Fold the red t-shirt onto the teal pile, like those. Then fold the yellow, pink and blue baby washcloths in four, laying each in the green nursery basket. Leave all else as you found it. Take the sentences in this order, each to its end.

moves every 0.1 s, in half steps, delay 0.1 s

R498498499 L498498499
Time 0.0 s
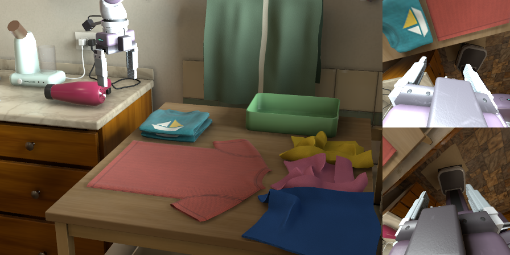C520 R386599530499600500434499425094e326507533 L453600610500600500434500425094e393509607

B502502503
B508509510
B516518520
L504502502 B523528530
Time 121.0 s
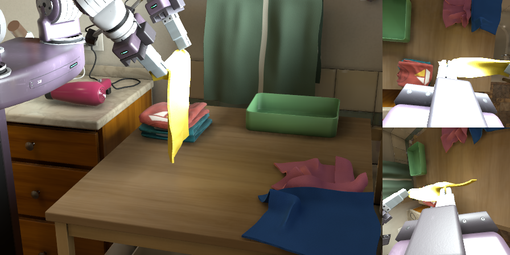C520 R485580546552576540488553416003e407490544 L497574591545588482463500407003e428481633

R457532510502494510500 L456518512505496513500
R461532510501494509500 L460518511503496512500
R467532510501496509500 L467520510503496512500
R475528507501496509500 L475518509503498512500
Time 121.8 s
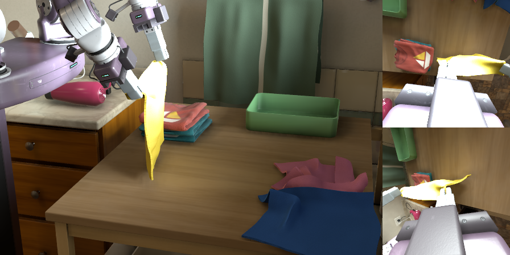C520 R471593549539580545488553416003e410493542 L484583594531595489467500406003e427481632

R493524501500498504500 L492528503502500505500
R495524502501498503500 L495526502
R502524501501498503500 L502524501501500503500
R510524498 L510524498500500504500
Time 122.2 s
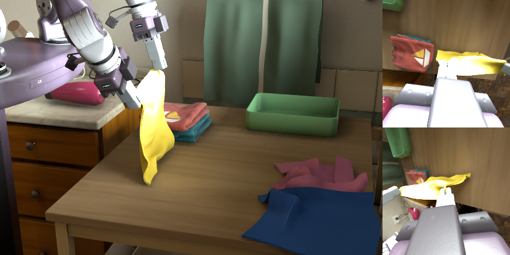C520 R470599550535582546488553416003e413495541 L483588595527596491467500406003e431483630

R522522494503500503500 L522524494
R532522492504500502500 L532522492
R540522489504498500500 L541522489500502500500
R545522486504500500500 L544522488501500503500
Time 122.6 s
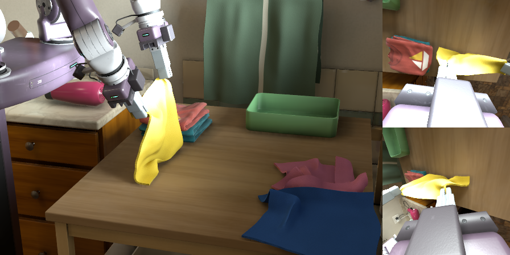C520 R475604548533581548488554417003e420500538 L487594593525597491467500406003e437486626

R547520487504500500500 L547522487
R549520488504500500500 L547520487
R546518489504500500500 L544518488
R541518489505502498500 L541518489
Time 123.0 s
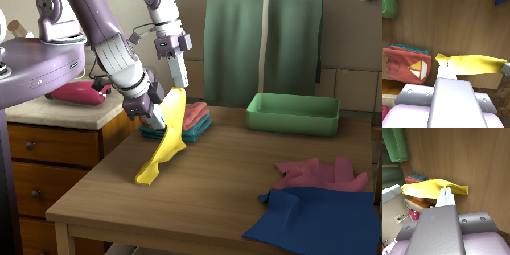C520 R485609545532580551488557419003e429507533 L497599590523597492467500406003e446492621

R540518489 L539518490
R540518489503500497500 L539520490
R540518489505500498500 L540520489
R541520489 L541520489
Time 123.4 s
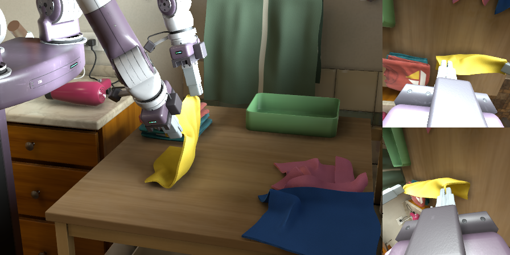C520 R494614543532578554489559420003e436515530 L506603588523597492467500406003e453497618

R541518489504502500500 L539520490
R539518490505502498500 L537518490
R534516492 L534516491
R529512493503500497500 L529514493
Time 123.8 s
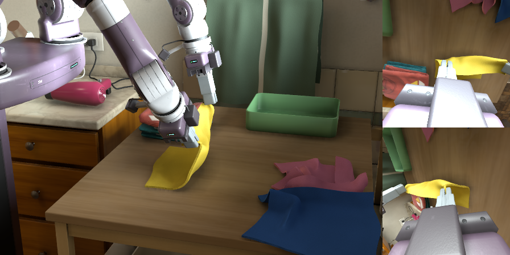C520 R503618540532576556488562423003e442523527 L515608585523597492467500406003e460504615

R522508494 L521510496
R515506495 L514506497
R507502499 L507502499
L502498501500502500500
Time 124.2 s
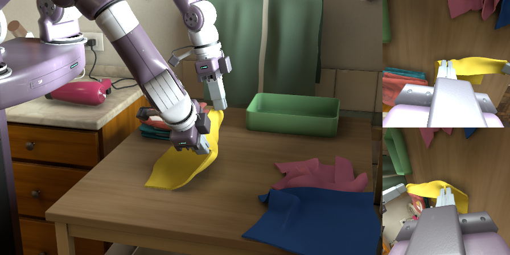C520 R508621538533575558489564424003e445528526 L521611584523597492467500406003e464508614

hold
R497498501502500501500 L497498501500500500500
R499498502
hold
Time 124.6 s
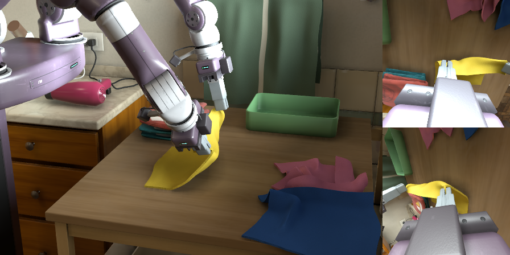C520 R508621538533575558489564424003e445529526 L521611584523597492467500406003e464508614

hold
hold
L498498504
R497496503
L499500502
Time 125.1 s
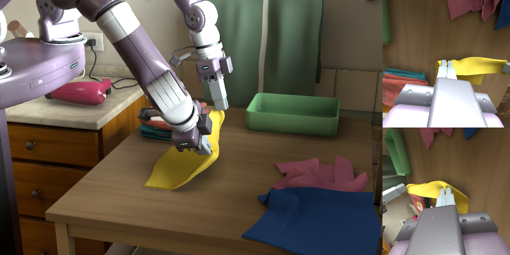C520 R509621538533575558489564424003e445529526 L521611584523597492467500406003e464508614

hold
R499498502
hold
R497500503 L495500502
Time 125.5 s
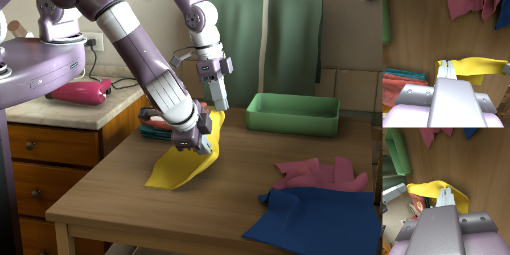C520 R509621539533575558489564424003e445528526 L521611584523597492467500406003e464508614

R492502503 L490504504
R488502503 L483508508
R483504504 L479512508
R481504505 L475516509
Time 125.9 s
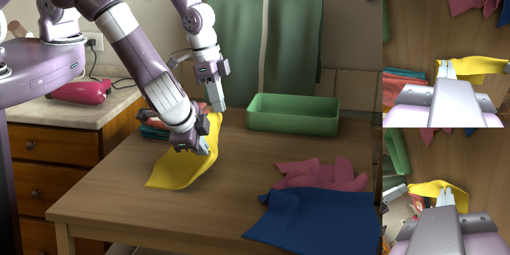C520 R507622539533575558489564424003e445528526 L519613585523597492467500406003e464508614

R478506506 L469518511
R475508507 L469518511
R475508507 L471520512
R475510509 L471520512
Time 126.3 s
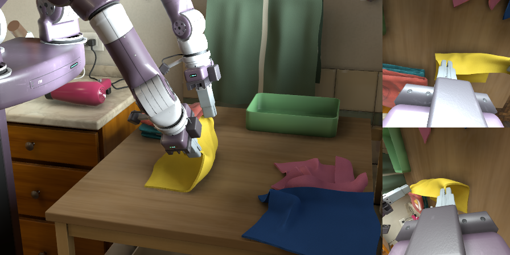C520 R503624540533575558489564424003e443527526 L513617586523597492467500406003e462508614

R475510507 L469520511501500503500
R472512505501500503500 L469518511
R468514508501500507500 L466520514500500504500
R468514508501500507500 L467520512502500505500
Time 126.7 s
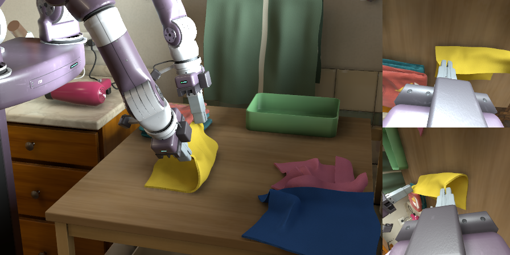C520 R497627541532575558488564424003e442527526 L507622589522597492467500406003e461509614

R470512509501500507500 L466520514501500507500
R470514509501500507500 L469520513502500505500
R473516508501500507500 L471522512502500505500
R475516507502500505500 L474524511502500505500
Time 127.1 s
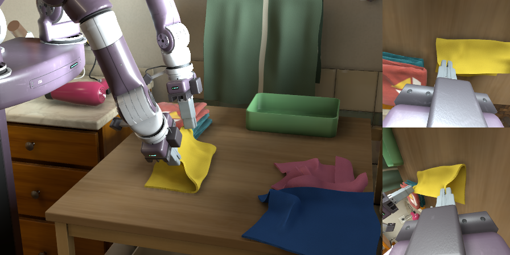C520 R491630543528576559485564425003e441528526 L501626591518598494467500406003e461510613

R478518506503500503500 L476524510
R478520506506500502500 L478524510501500503500
R478520506507500503500 L479526508
R481520505510498502500 L479526508501502503500
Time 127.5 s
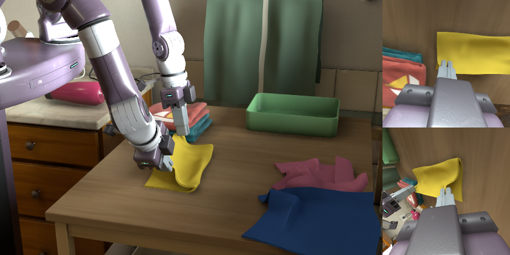C520 R486634544526575561483566427003e441530525 L496632593515599495467500405003e462512612

R483520504510498502500 L482524507
R485516505508500501500 L483522508499500502500
R490512504506500500500 L489516506499500502500
R495506502504500500500 L491508505
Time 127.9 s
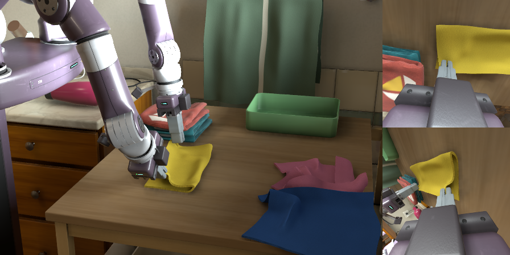C520 R483638545524571566483570431003e441535522 L493637594514599495467500406003e463516612

R497502501
L497500501
hold
hold
hold
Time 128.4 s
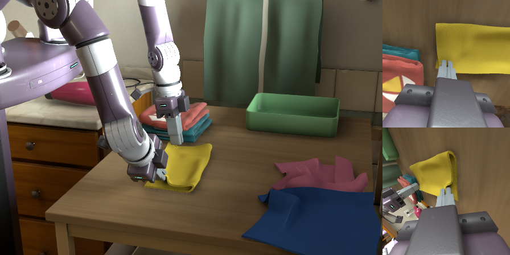C520 R483639545524570567483571432003e441537522 L493638594513599495467500406003e463517611

R497500503 L497502503501500503500
R495502502 L495506502
R495504502 L494508504500500504500
R495504502 L495510502502500505500
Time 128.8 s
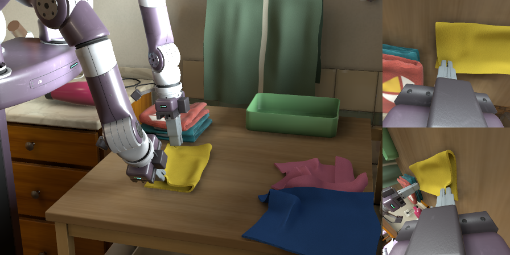C520 R482640545524570567483571432003e441537522 L492639595512599496467500406003e464518611

R495504502 L494512504502500505500
R495504502 L494510504502500505500
R495504502 L494508504
R495502502500500500510 L497506503501500503510
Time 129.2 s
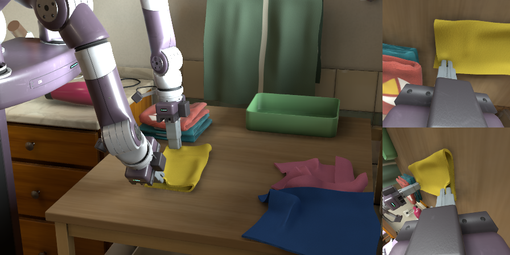C520 R482641545525570567483571432003e441538521 L491641595508600497467500406003e466519610

R497498503500500500506 L498504506501500503506
R498494504500500500508 L500500506
R500494506 L501498509
R500494506500500500507 L501498509500500500513
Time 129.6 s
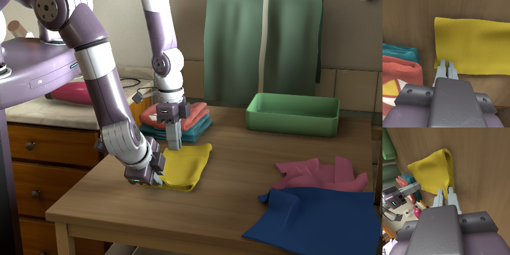C520 R481641545525570567483571432013e441538522 L491642596507600498467500406008e467520610

R500494506 L501500509
R500494504 L501500507500500500516
L501498507
R499496502 L501498507
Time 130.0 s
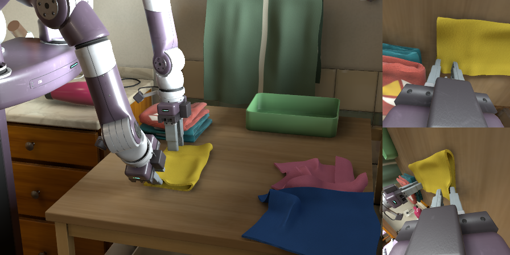C520 R482640546524570567483571432020e441537522 L492642597506600498467500406029e467520611

R496496498
R496494494 L498498504
R495490485 L499492502
R493488480 L498484499
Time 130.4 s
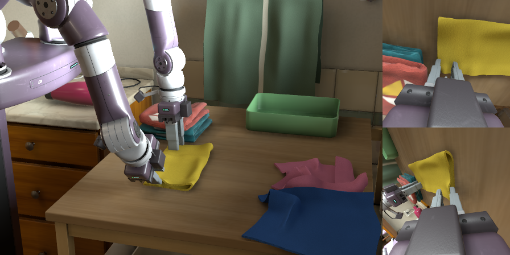C520 R481639545524570567483571432020e441537522 L492642598506600498467500406029e467520612

R490486476 L497472497
R489486474 L497466497
R490484472 L497466497
R492484473 L498470495
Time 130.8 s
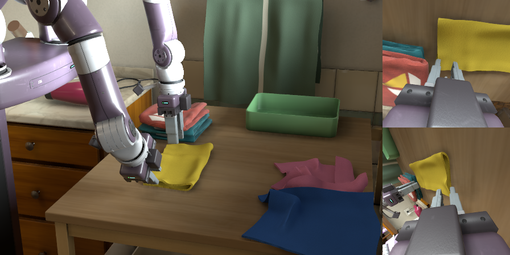C520 R480637540525570567483571432020e439535519 L492636597507600498467500406029e465516612

R493484475497500501500 L497478492
R494484474493500501503 L499484487500500500504
R495482472488502502500 L499488482
R496480468484502502500 L501488477499498502504
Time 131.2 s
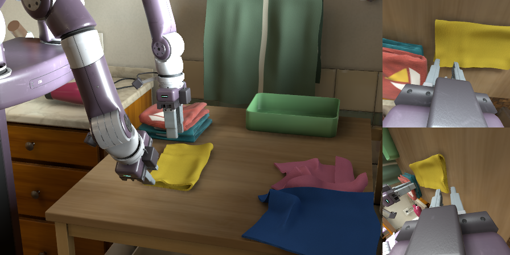C520 R478634533524572565482569430023e437532516 L491632595507600498467500406033e463512612

R499478467480502502500 L501488472501498503500
R500478465475502502504 L502490468501498503505
R500478465472502504500 L504490465501498503500
R501476466471502503500 L505490463499498502505
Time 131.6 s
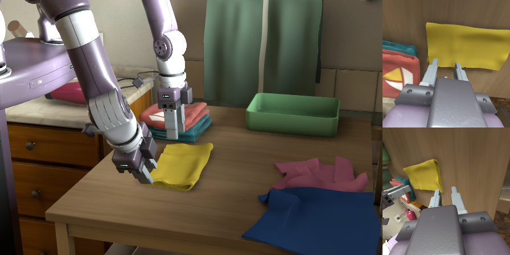C520 R478629526524582552480557420027e434525518 L492630588505600499468501405042e462512609

R503476467471502503500 L504490465498498504500
R502478468471502503505 L505492463500498504504
R502478468471502503500 L504494465501498503500
R504480471472502504500 L503494467501498503504
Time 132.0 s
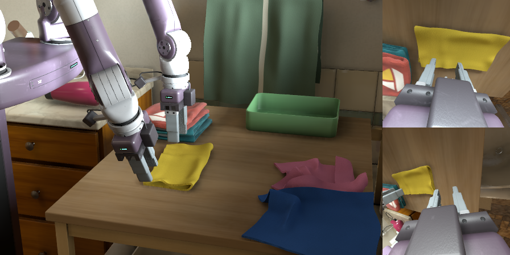C520 R479625518523591533477538410032e432516522 L493629580502600500470500405051e461514605

R503482477474502504500 L502494470499498502500
R502484479477500503503 L505494474499498502500
R500488485482500501500 L504496480
R500490489487500501500 L502496486499498502500
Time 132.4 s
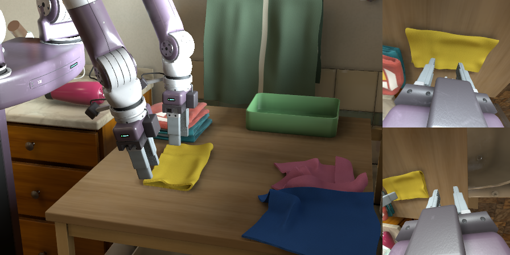C520 R480622513521596517476522405035e431511525 L494627573501600500471500404055e461516602

L499498493
R500498500497500501500
hold
hold
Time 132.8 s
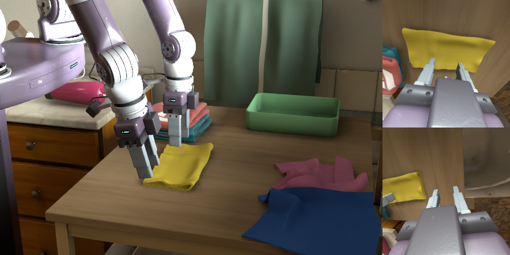C520 R480621511521597512476517405035e431510526 L494627572500600500472500404055e461517601

L499506502
L499514502
L501522503500498500500
L502526501
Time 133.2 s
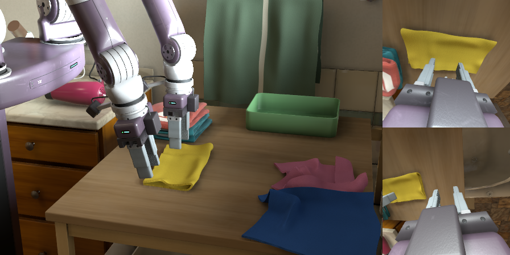C520 R480621511521597512476517405035e431510526 L494630572500600500472500404055e462518601

L502530501501498498500
L502532501499498497500
L502532501498498499500
L501532503500496500500
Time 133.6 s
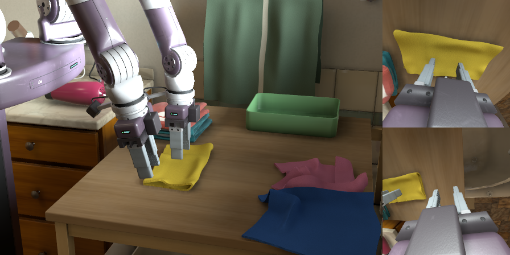C520 R480621511521597512476517405035e431510526 L495637572500600500474500403055e464523599

L501530503
L499526502
L499518502
L500512500498498499500
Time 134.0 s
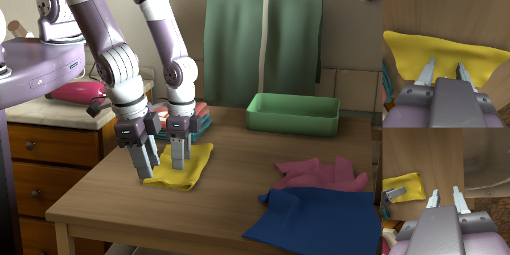C520 R480621511521597512476517405035e431510526 L496643572500600500475500403055e465529598

hold
R499498502 L499508502500500500495
hold
hold
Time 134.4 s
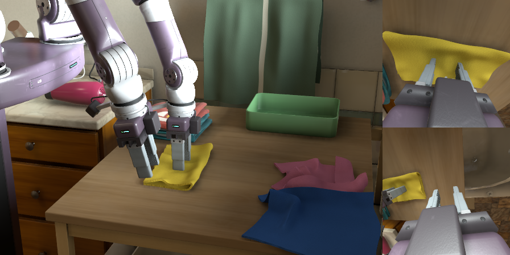C520 R480621512521597512476517405035e431510526 L496643571500600500476500403050e466529598

hold
L499508502500500500493
hold
L497508503500500500493
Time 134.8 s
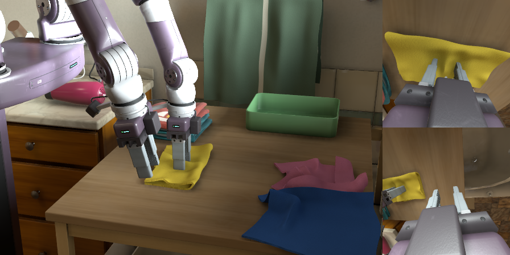C520 R480621512521597512476517405035e431510526 L496643571500600500476500403044e466530598

hold
L497508503500500500493
hold
L496508505500500500493
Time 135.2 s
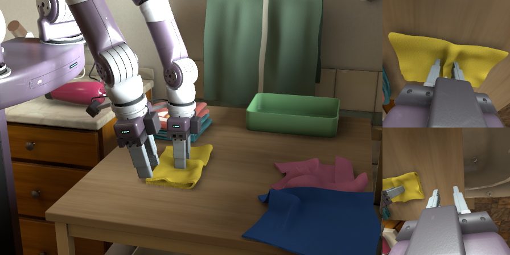C520 R480621511521597512476517405035e431510526 L496643571501600500476500403031e466529598

hold
L496508505501500503493
hold
L496508505500500500492
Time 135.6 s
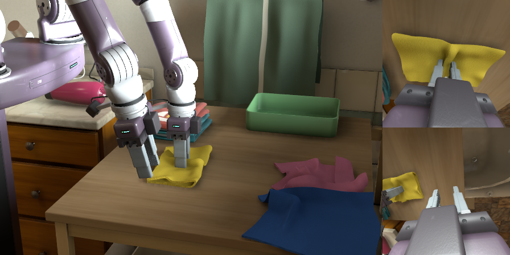C520 R480621511521597512476517405035e431510526 L496643571500600500476500403020e466529598

hold
L496508505500500500493
hold
L498508506501500503494
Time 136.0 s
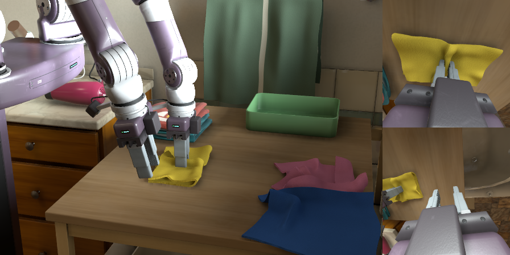C520 R480621511521597512476517405035e431510526 L496643571501600499476500403012e466529598

L498508506501500503494
L498508506502500501495
L498508506500500500495
L496508505500500500495
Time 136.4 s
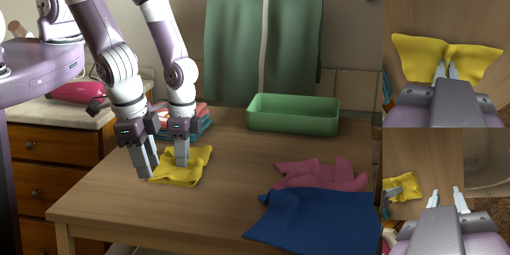C520 R480621511521597512476517405035e431510526 L496643571500600500476500403011e466529598

hold
hold
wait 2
L498498506
L498488506
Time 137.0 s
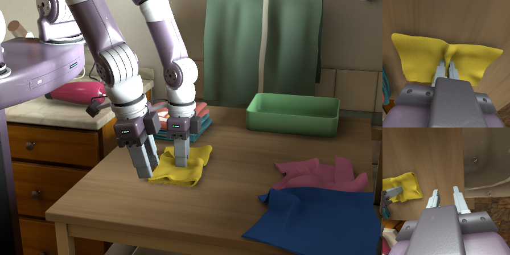C520 R480621511521597512476517405035e431510527 L496643571501600500476500403011e466529598

L498476504500498500500
L501466503
L501460503500498500500
L501458503
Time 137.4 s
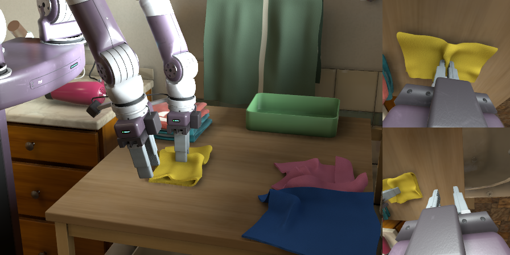C520 R480621511521597512476517405035e431510527 L496639571501600500477500403010e465526599

L501456503500498500500
L503456503
L503456503500496500500
L504456502
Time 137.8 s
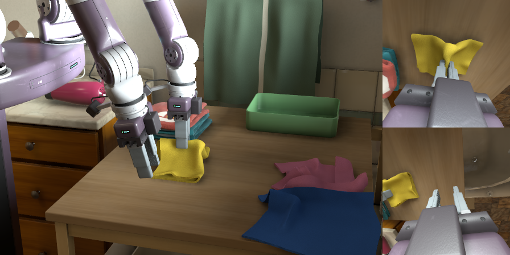C520 R480621511521597512476517405035e431510527 L497630572501600500478500403010e463519601

L505458504501496503500
L505460504499496502500
L507464505500494500500
L509466508498490499500
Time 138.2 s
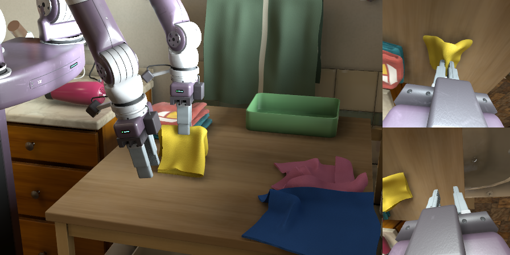C520 R480621511521597512476517405035e431510527 L498621572500600500481500402010e461513603

L516466513496486498500
L523466518496482498500
L527466524494478498500
L532466531493474497500
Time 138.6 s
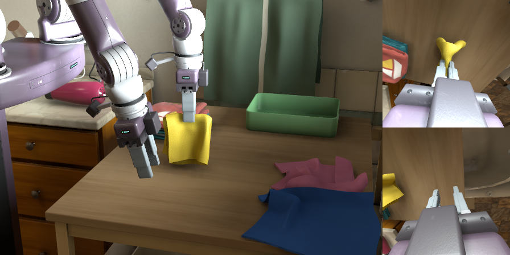C520 R480621511521597512476517405035e431510527 L501614574501600498490498400010e461509607

L537468535491468496500
L540468539492466494500
L540470539492464492500
L540470539491464492500
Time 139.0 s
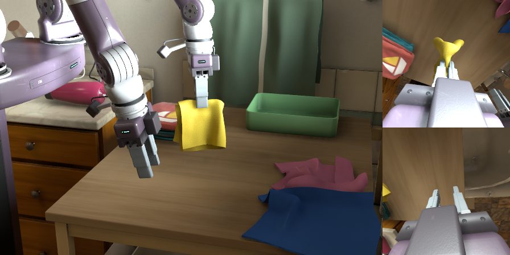C520 R480621511521597512476517405035e431510527 L509607581505600492512492401010e462505614

L542472539491464492500
L538474538492466492500
L535478535495470491500
L531482530495474491500
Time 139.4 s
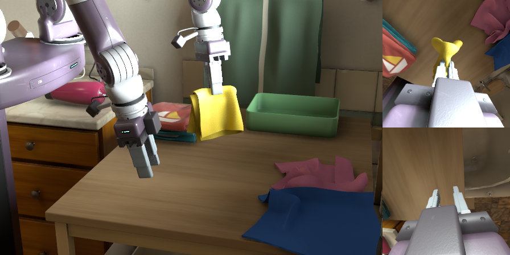C520 R480621512521597512476517405035e431510527 L518602589513598488537484408010e462502620

L524486525496478494500
L516488518497484497500
L509494510499490497500
hold
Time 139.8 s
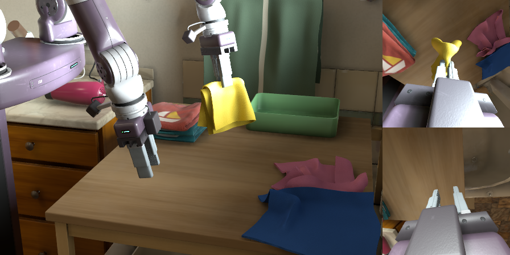C520 R480621512521597512476517405035e431510527 L524599594519597488550479416010e463500623

hold
hold
hold
hold
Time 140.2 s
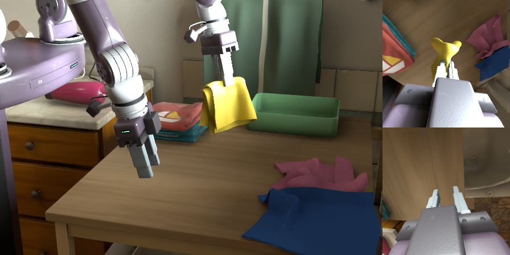C520 R480621512521597512476517405035e431510527 L524599595520597488552479417010e463500623

hold
hold
hold
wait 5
L512496514496494498500
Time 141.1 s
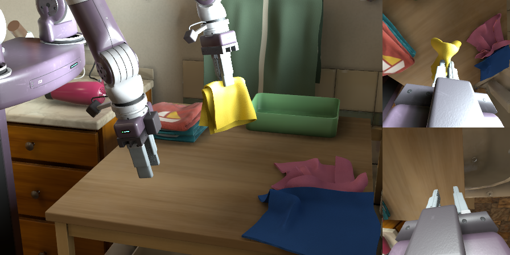C520 R480621512521597512476517405035e431510527 L524599594520597488551479417010e463500623

L528494527493488495500
L541494537492482494500
L547494544490478493500
L553492549489476491500
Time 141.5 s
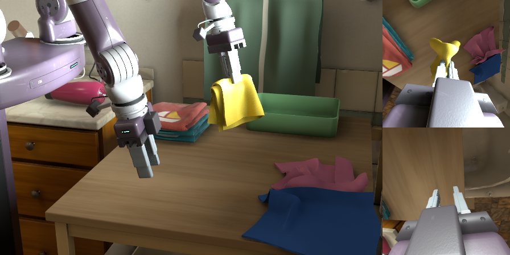C520 R480621512521597512476517405035e431510527 L531598600524596485559474423010e464501626

L559492551488476488500
L562494554488476488500
L565494556488474488500
L567494557488474486500
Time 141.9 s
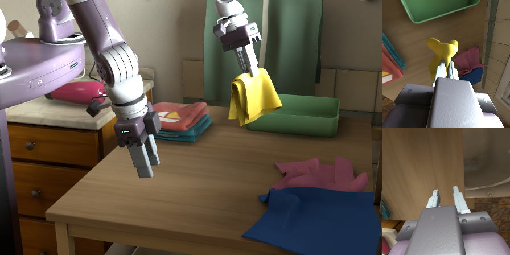C520 R480621512521597512476517405035e431510527 L544597611533593482569463437010e469504632

L568494555489474485500
L566494554489476485500
L563496551489478485500
L561496545491480485500
